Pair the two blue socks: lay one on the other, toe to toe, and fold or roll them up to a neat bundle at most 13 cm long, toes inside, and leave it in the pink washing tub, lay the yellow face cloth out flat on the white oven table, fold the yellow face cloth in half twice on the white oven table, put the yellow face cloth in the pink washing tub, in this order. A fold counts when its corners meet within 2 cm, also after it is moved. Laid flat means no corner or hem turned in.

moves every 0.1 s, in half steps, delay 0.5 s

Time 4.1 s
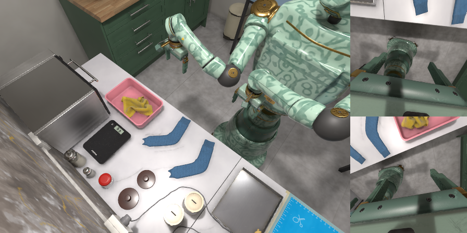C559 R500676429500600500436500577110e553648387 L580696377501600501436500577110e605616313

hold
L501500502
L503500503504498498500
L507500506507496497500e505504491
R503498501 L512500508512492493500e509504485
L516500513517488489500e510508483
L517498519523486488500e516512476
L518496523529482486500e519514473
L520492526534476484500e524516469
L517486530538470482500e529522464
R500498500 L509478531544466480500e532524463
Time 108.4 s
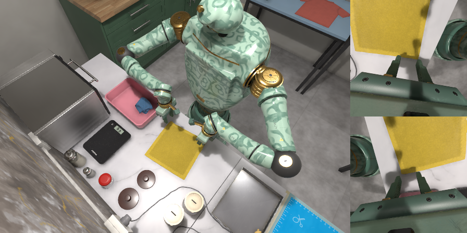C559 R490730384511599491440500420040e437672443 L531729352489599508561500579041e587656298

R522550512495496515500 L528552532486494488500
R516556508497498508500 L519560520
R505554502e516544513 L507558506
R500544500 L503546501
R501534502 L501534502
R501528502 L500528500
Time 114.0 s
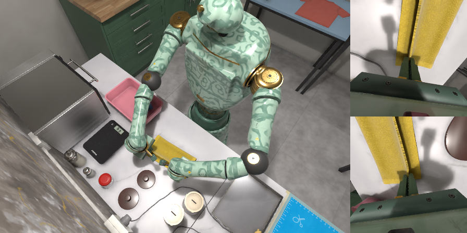C559 R465747346520596517446526420003e470673404 L507746318514597521555474580004e565663303

R484454492485504511500 L491456489485496511500
R483444507483514511500 L494452500484488509500
R482440525485524511500 L500454515484478509500e516458491
R479438543487532510500 L507456527486468508500
R480442560489538509506 L511462532487460505503
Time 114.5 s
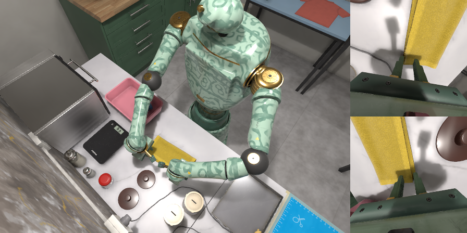C559 R463746343518597513445521419027e471672403 L505745314512598517555479581026e565662303

R479454576495548504500 L511474528493452503500
R480468586500558500513 L511486521498444501504
R479478591504562498500 L511494517500438500500
R481482595506564498507 L511496517500436500503
R480484597506564498500 L511496515500436500500
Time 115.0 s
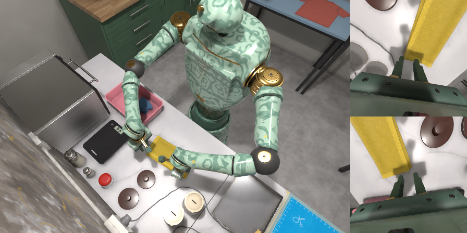C559 R457729348506600497428502430027e446664423 L504732317501600502539497592026e570651300

R480484597506564498508 L510496513500436500504
R480484597506564498500 L510498513500436500500
R480484597504564500507 L511498515500438500504
R480484593504562500500 L512498514500438500500
R481486586504558498504 L510496513501442502500
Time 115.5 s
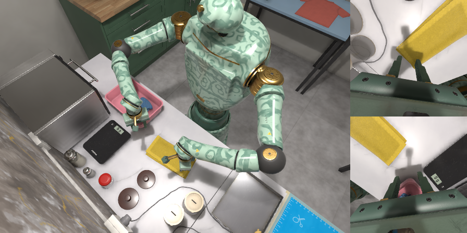C559 R452722369502600495404501473047e435658441 L507729321500600500490500599036e571647300

R486490571502548499500 L508496510501454502500
R490492550503534501500 L506498508502468499500
R495496524503516501500 L503500503502484499500
R498498505502504499500 L500500500500496500500
R500500500
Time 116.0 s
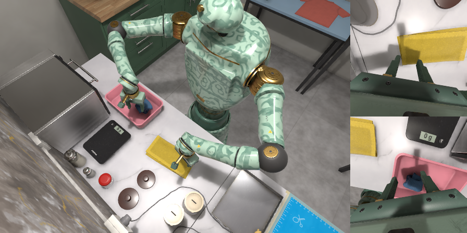C559 R446717398500600498407501538066e430649470 L510728326500600499431500572044e571643300

hold
L504506498501500502500
L508524492502500506500
L512542486506500508500
L515552483508500510500
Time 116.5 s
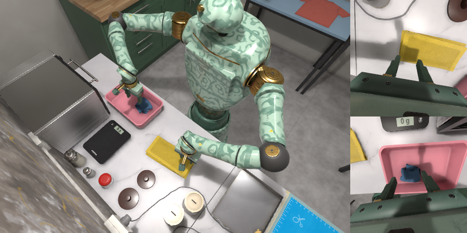C559 R445715407500600500417500556066e430648476 L511728327500600500418500557044e572643300

L517556484506500510500e533534495
L514554486506498510500
L511548489506498508500
L506538493
L505528496
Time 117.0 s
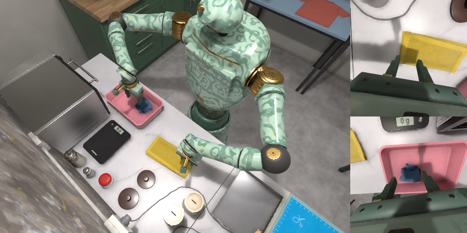C559 R444715407500600500417500556066e430648476 L512733325496600502418496557044e575647299

L503524501
L499520503500500500490
L495510504
L490508506501500502489
L488506507
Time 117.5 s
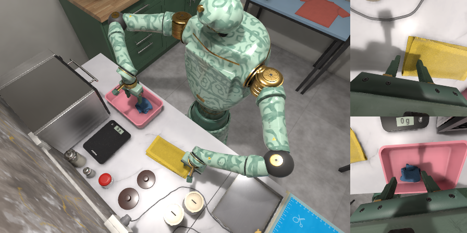C559 R445715406500600500417500556066e430648476 L515748322489599508418486555044e581656299

L490506508500500500490
L490508508500500500490
L492510508499500498493
L490510508499500498493
L492512508
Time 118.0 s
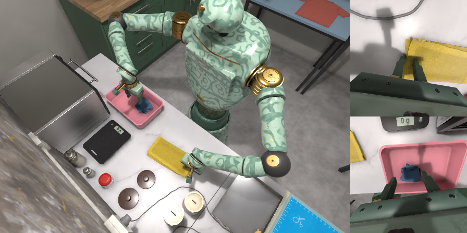C559 R445715407500600500417500556066e430648476 L514751322488599508418486555023e579658299

hold
L497512503
hold
hold
hold
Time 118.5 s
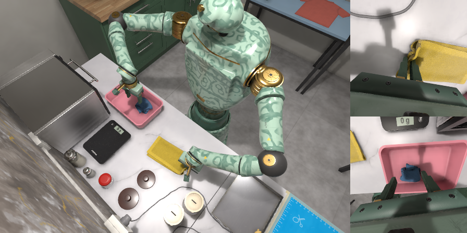C559 R445715407500600500417500556066e430648476 L512750324488599508418486555008e577658300

L494490507499500498500
L488468512498500494500
L476454516494500492500
R501498502 L470444521490500487500
L461444527486500482500
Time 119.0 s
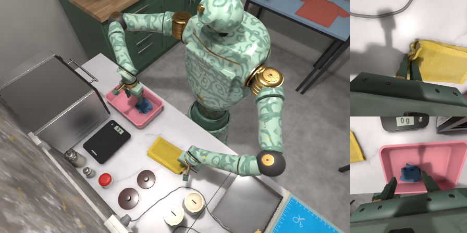C559 R445715407500600500417500556066e430648476 L511750324488599508418486555008e576658300

L453452533485500480500
L446466537486500478500
L443480539486500476500
L441494542484500476500
L443504541485500480500
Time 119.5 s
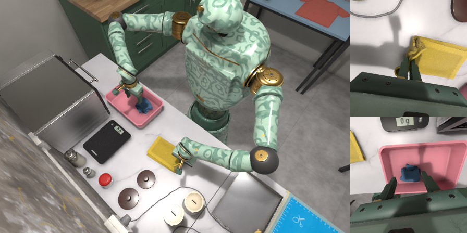C559 R445715407500600500417500556066e430648476 L505740328497600502417496556006e568652301

L450512536489500485500
L455520532492502490490
L460528529492502492500
L461530527492500492500
L462528524494500492500
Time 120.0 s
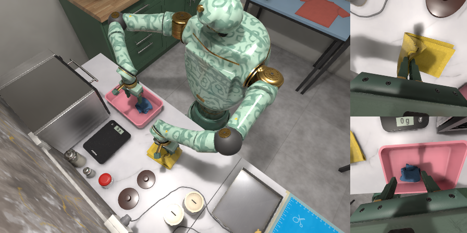C559 R444715407500600500417500556066e430648476 L490734339519597488419522554006e540645315

L466526523495500493500
L482516514
hold
hold
hold
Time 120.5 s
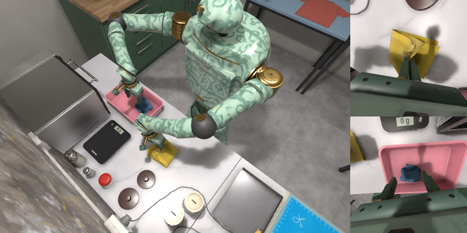C559 R444715407500600500417500556066e430648476 L478741347529594481422535552005e523653333

hold
L496502506
L494506511e496520512
L492508512e497526514
L491508510498500501510e495520515
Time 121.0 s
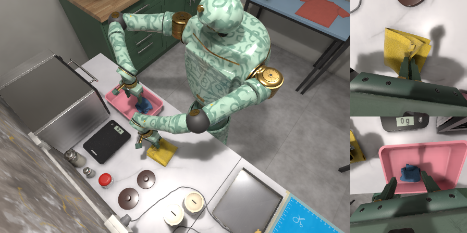C559 R445715407500600500417500556066e430648476 L474744349531593479423537552005e519659341

L490504513
L488498512500500500515
L487496510
L487494510501500502500
L483480511507500512500
